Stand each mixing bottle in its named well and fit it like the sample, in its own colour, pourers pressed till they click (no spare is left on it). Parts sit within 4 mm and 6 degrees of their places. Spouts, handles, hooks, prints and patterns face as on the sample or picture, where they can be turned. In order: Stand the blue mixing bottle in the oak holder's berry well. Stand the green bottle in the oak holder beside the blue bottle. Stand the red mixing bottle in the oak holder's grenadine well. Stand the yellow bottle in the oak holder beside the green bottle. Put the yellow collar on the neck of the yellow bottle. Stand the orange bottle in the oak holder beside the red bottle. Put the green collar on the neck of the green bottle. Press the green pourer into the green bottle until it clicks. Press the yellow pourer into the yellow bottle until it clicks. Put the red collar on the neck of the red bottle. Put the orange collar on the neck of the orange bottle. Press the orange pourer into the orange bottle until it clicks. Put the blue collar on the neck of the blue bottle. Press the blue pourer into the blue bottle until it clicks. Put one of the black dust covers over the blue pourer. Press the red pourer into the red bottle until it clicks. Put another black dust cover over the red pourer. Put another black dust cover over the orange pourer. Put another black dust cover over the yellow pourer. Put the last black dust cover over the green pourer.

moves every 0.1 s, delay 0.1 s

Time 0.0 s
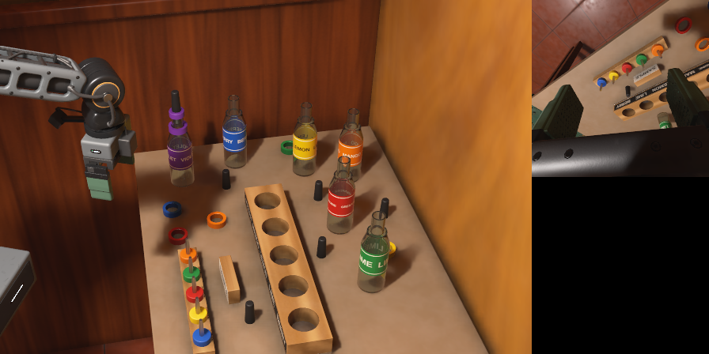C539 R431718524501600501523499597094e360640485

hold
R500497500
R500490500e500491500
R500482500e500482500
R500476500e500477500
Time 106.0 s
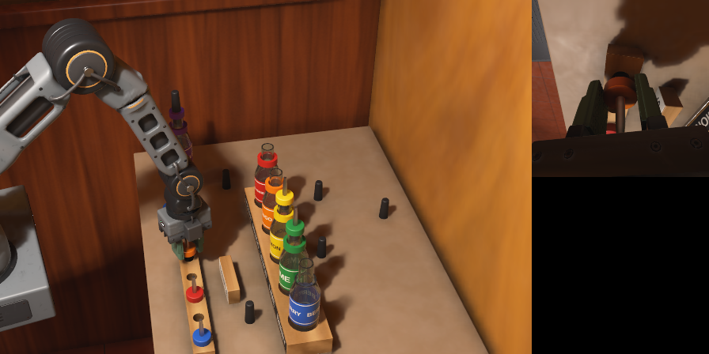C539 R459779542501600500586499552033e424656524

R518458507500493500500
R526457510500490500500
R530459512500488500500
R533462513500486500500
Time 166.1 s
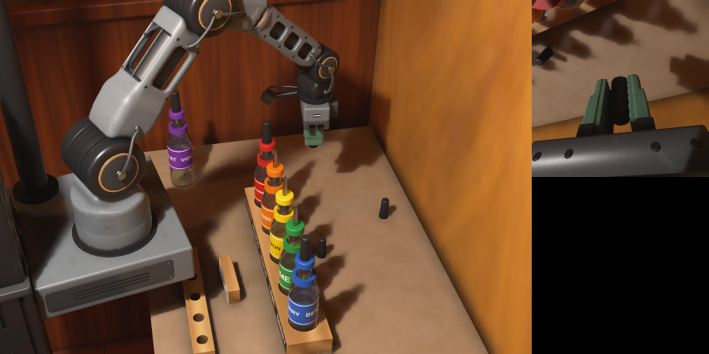C539 R524745592501600501494499600019e471646552

R479459468499496501500
R477464463499496501500
R475468460500495500500
R474472459500495500500
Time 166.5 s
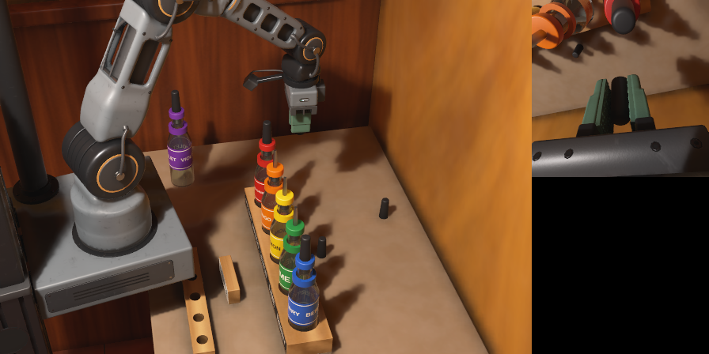C539 R514726576501600501487499599019e454631536

R474476461499495501500
R479486468499496501500
R484497476
R491508486499499500500
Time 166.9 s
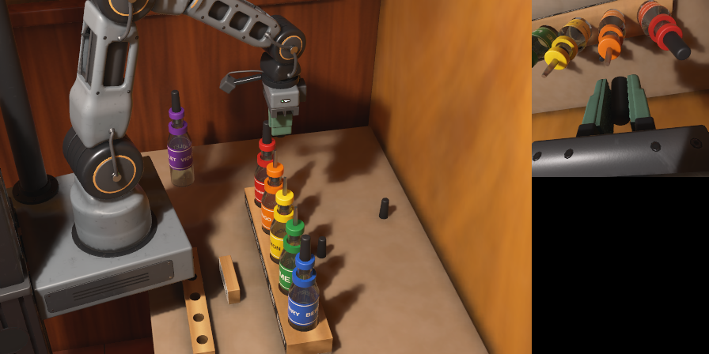C539 R506720564501600501482499598019e443626528

R496513493
R499510498
R500504499
hold
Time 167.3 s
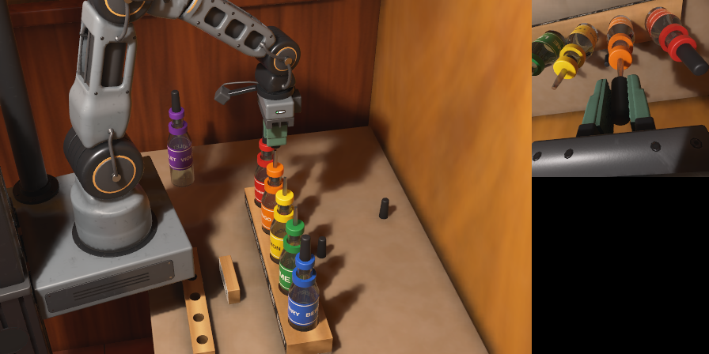C539 R504724561501600500481500598019e442626527

hold
R501504500
R501509500
R500515500
R500519500
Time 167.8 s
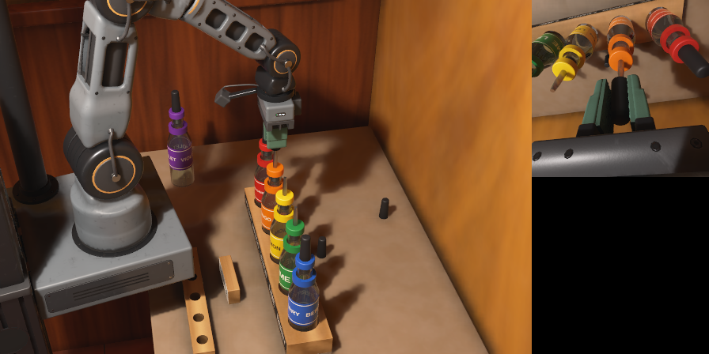C539 R504726561501600500481500598019e444626528

R500521500
R500521500
R500517500
R500511500501500500523
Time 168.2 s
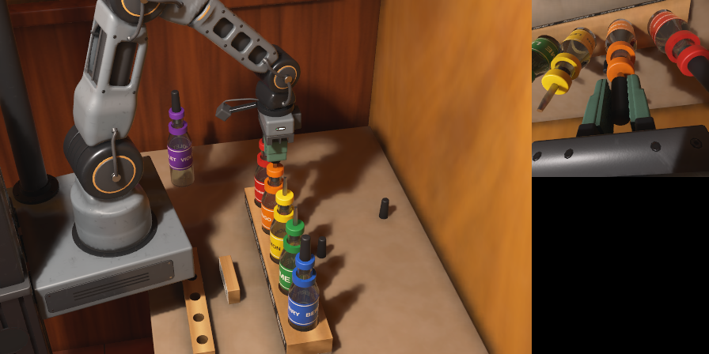C539 R504734561501600500481500598019e448628530

R500505500
hold
hold
hold
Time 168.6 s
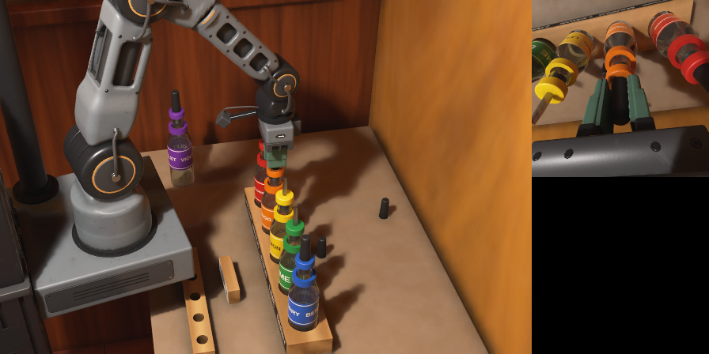C539 R504737561501600501481499598023e450628531

hold
hold
hold
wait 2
R500493500
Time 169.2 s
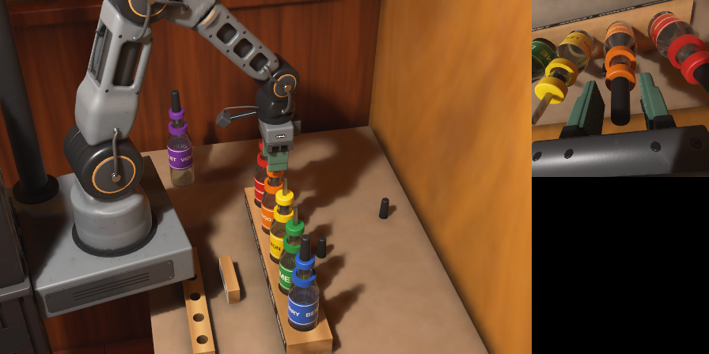C539 R504737561501600501481499598042e450628531

R501485500
R503474500
R507468501
R515475503
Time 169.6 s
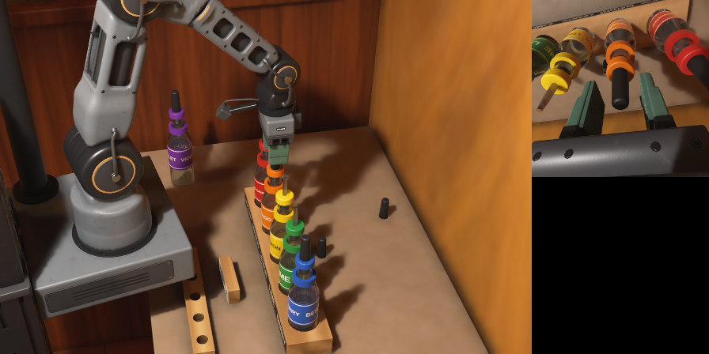C539 R505731561501600501481499598042e447627529

R523489504500500499500
R533506507
R540519509500500499500
R543528511500500498500
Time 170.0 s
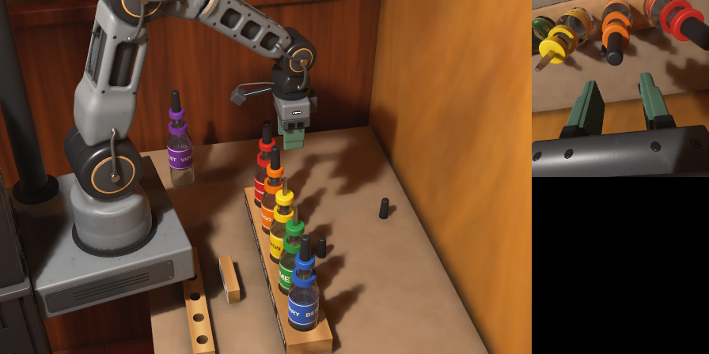C539 R514725563502600501481499598042e450628530

R543532512500500497500
R541533513
R540535513501500497500
R539537513
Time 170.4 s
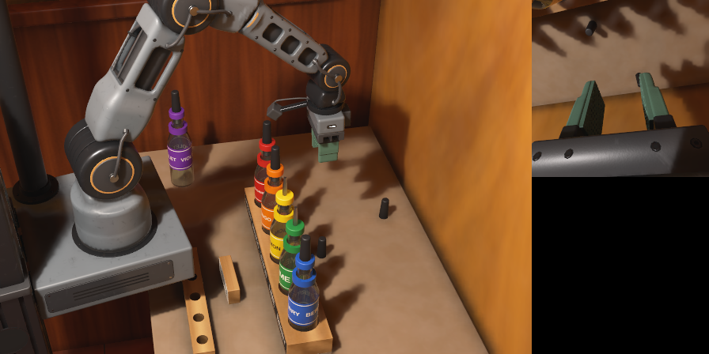C539 R534739569504600501481500598042e472641540

R537537512501499497500
R538537513500499497500
R539536514500500497500
R539535515
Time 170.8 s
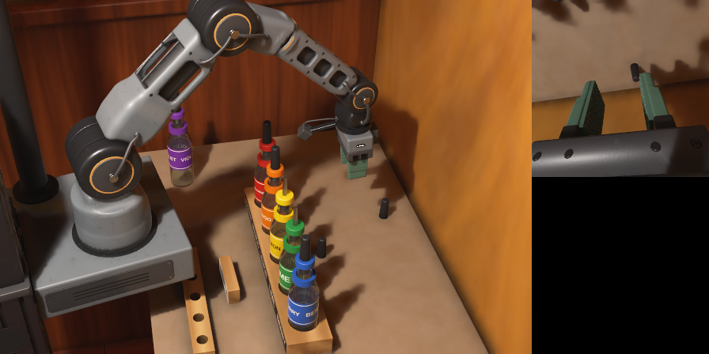C539 R550755574508600501481500598042e486656546

R538534516501500498500
R534535516501500498500
R528535514501500498500
R517529509
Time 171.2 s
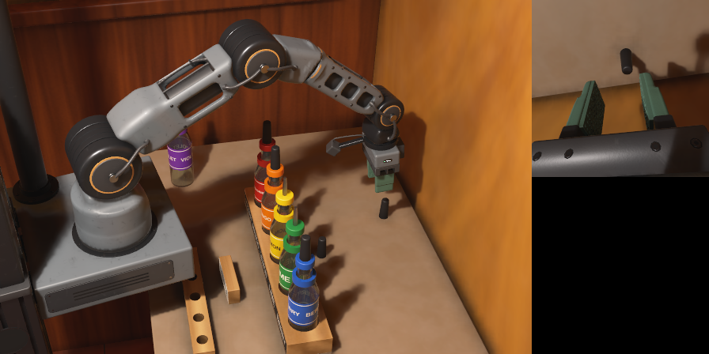C539 R563767580509600502481500598042e494671549

R507520504
R502510501
hold
hold
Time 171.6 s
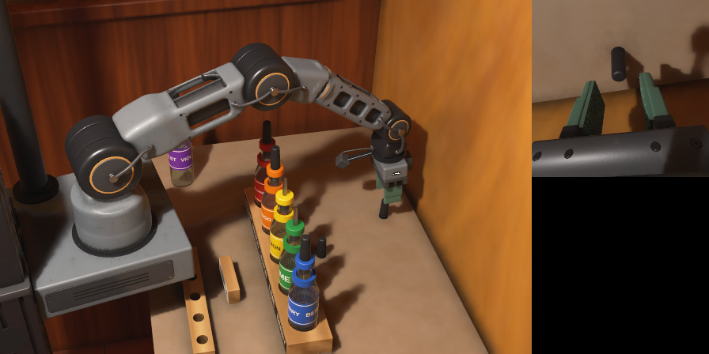C539 R568776582510599503481499598042e497682551

hold
R500510500
R500520500
R500525500
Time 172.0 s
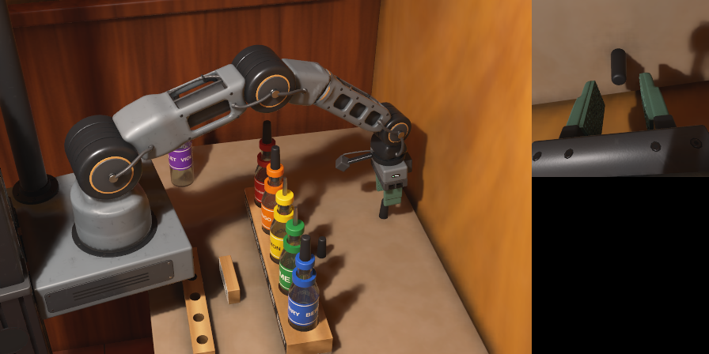C539 R568779582510599503481499598042e498683551

R500523500500500500486
R500518500
R500511500
R500505500
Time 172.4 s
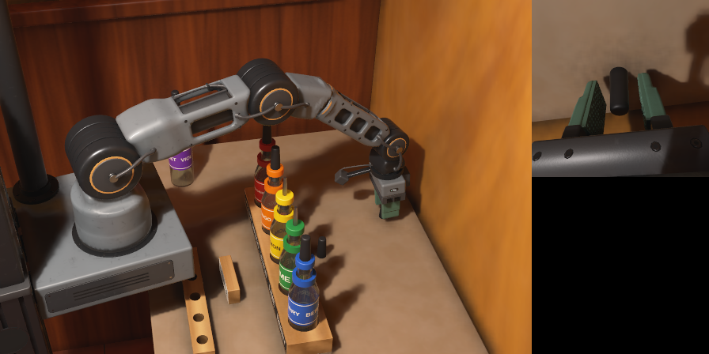C539 R568788582510599503481499598029e499691552

R500502500
hold
R500500500500500500488
hold
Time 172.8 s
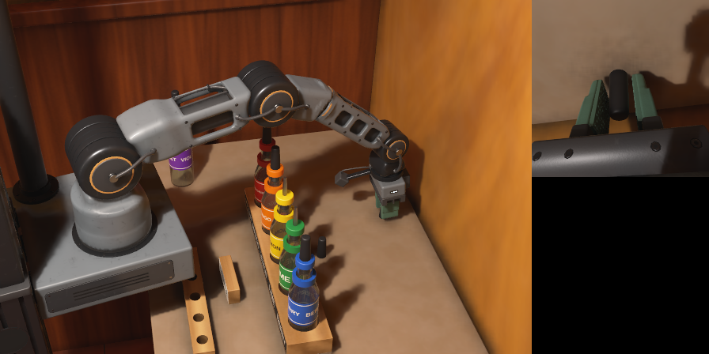C539 R568789582510599503481499598023e499691552

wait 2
R500499500500500500496
hold
R500500500
hold
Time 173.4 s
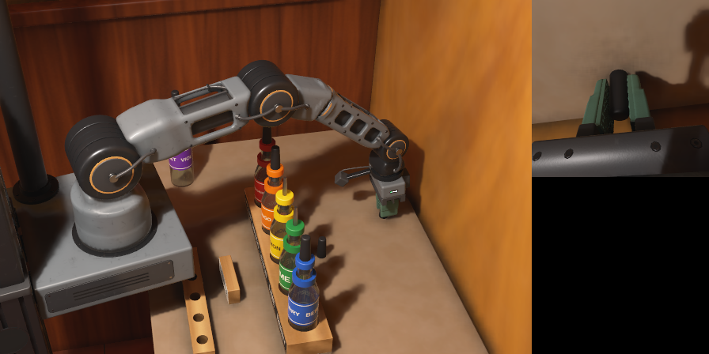C539 R568789582510599503481499598019e499691552

hold
R500493500
R499483499
R494470495
R488460490
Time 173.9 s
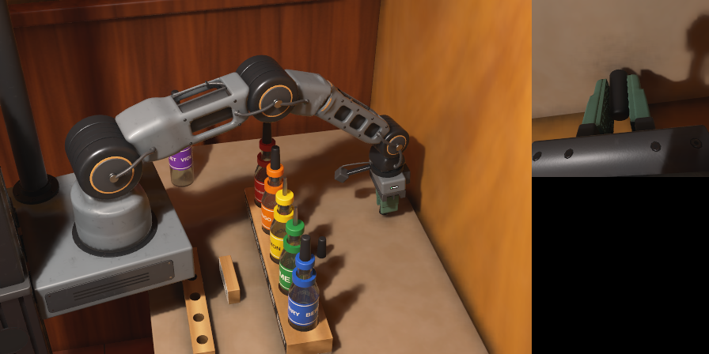C539 R568784582511599503481499598019e499688552

R481455485
R476455481
R473456478
R472457478
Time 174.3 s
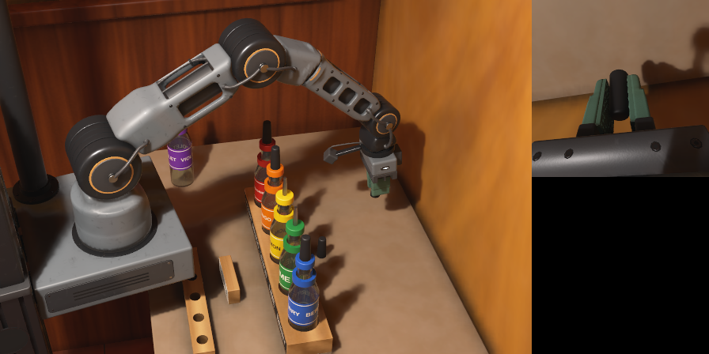C539 R558763574511599503481499598019e491662546

R472457478
R471458478
R469460477
R467462476
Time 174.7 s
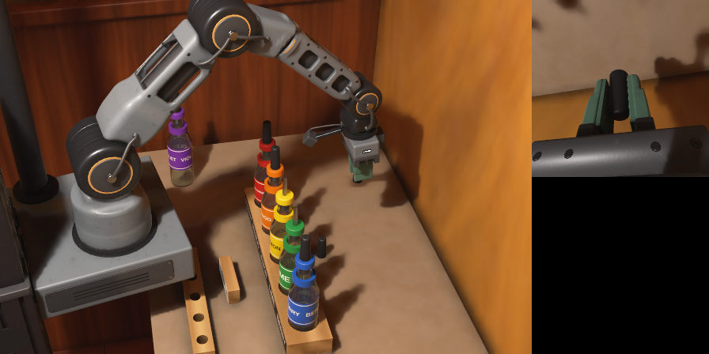C539 R547748566511599503481499598019e481649540

R464466475
R462470473
R460472473
R460472473
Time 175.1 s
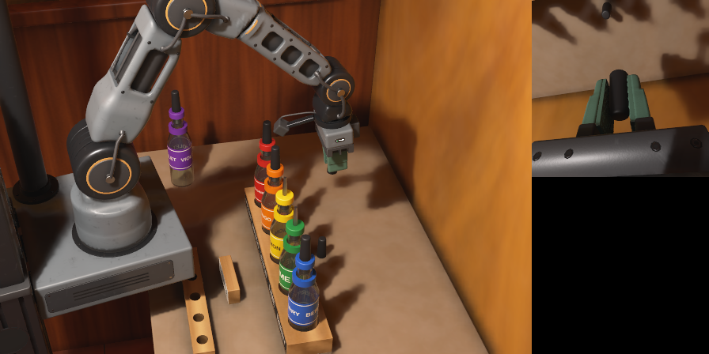C539 R532734555511599503481499598019e465635532

R461471473
R463472473
R468478477
R474488482
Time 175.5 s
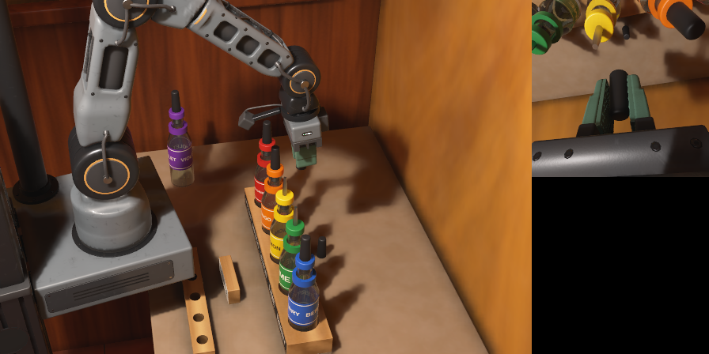C539 R515722543511599503481499598019e441626523

R484500488
R492508494
R498507498
hold
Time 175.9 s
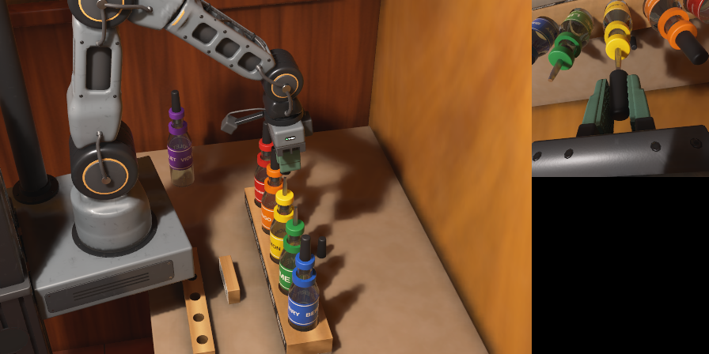C539 R510723539511599503481500598019e437625522

R500500500
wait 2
R500504500
R500509500
R500515500
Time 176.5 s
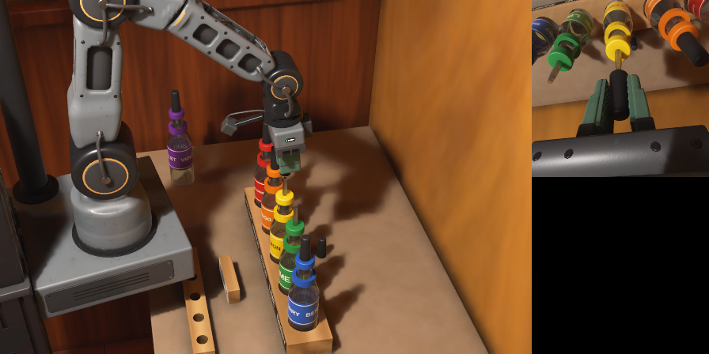C539 R510724539511599503481500598019e439625522

R500519500
R500522499
R500521499
R500516500
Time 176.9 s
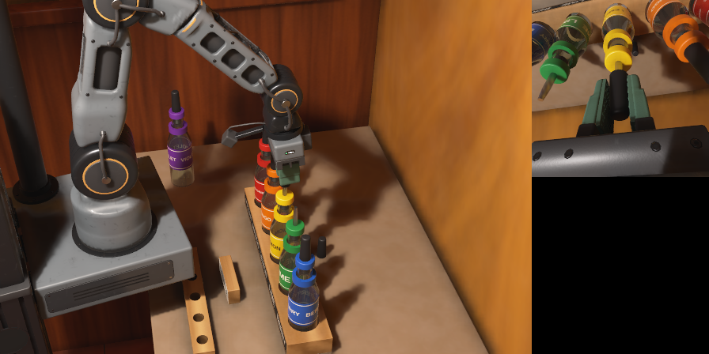C539 R510732539510599502481500598019e445626523

R500511500500500500523
R500506500
hold
hold
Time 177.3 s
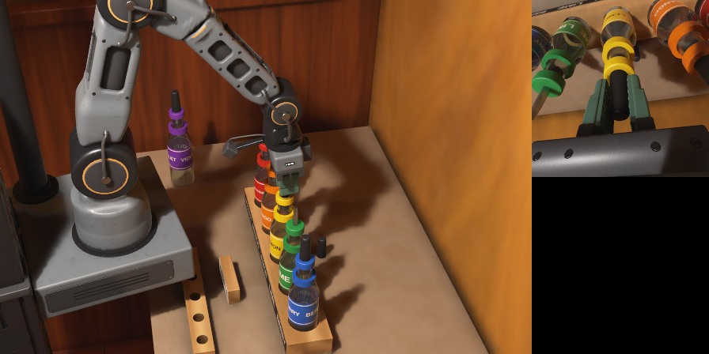C539 R510736539510599502481500598019e447627524

hold
hold
hold
hold
R500493500
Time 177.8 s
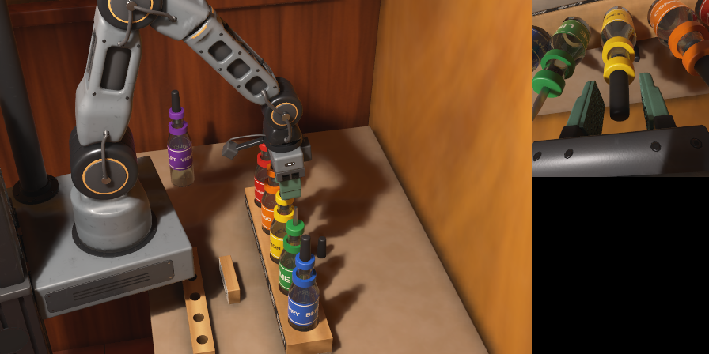C539 R510737539510599502481500598042e447627524

R500484500
R502473500500501500500
R505467501500503500500
R510472502499506501500
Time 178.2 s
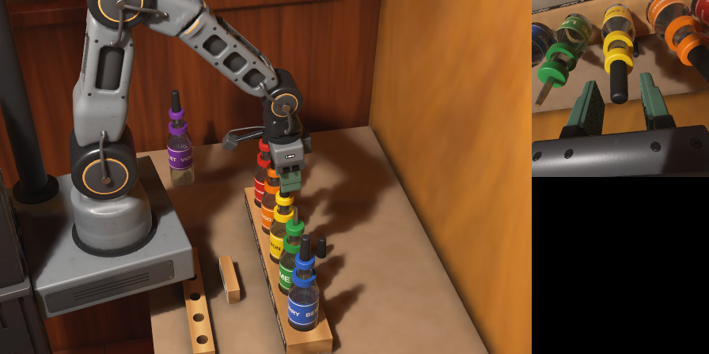C539 R511730539511599502481500598042e443626523

R515483502499509501500
R521498503500513501500
R524509505500516502500
R523516507500517502500
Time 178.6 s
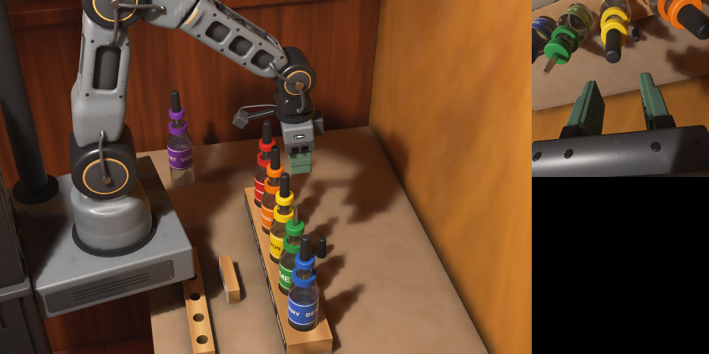C539 R517722540510600501494500600042e443626523

R520518508500518501500
R517519508501518501500
R517521509501517501500
R519524511500517501500
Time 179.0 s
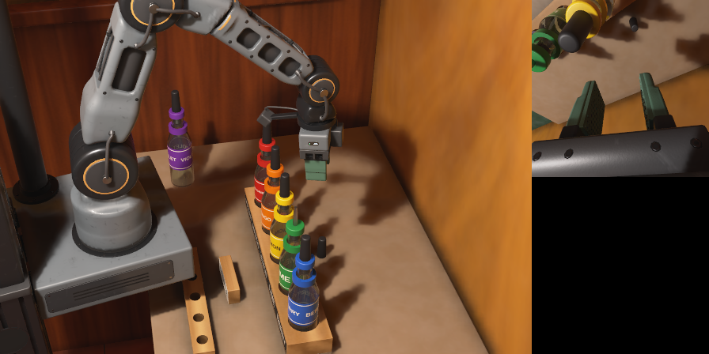C539 R526731544506600499523499597042e459631528

R520526513500518501500
R520529514501518501500
R519533514501517501500
R515536512501517501500
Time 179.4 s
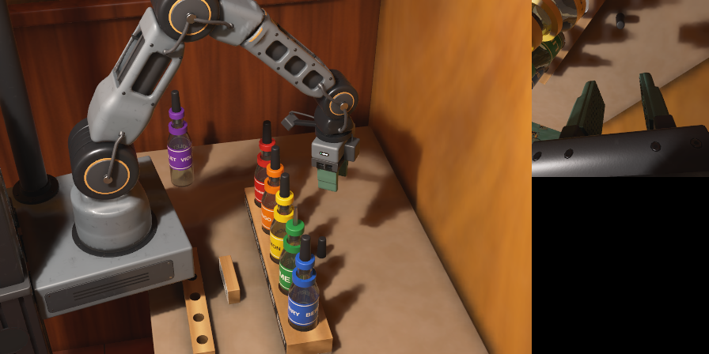C539 R534741549504600498545500589042e469637531

R508540510501517501500
R496543504502517501500
R486545499502515501500
R481545495501512500500
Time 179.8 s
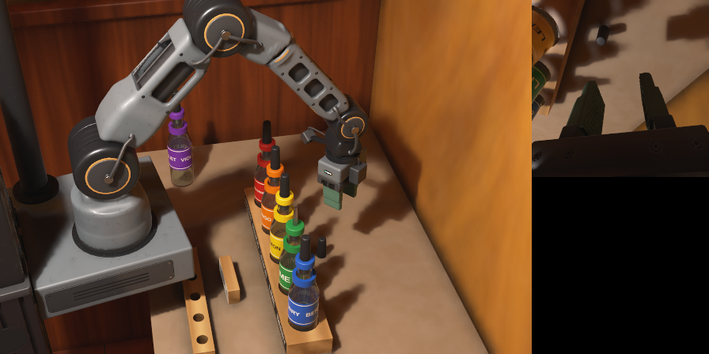C539 R537758553502600499566499575042e480646536

R481541494500509500500
R487531495
R494520497
R498510499
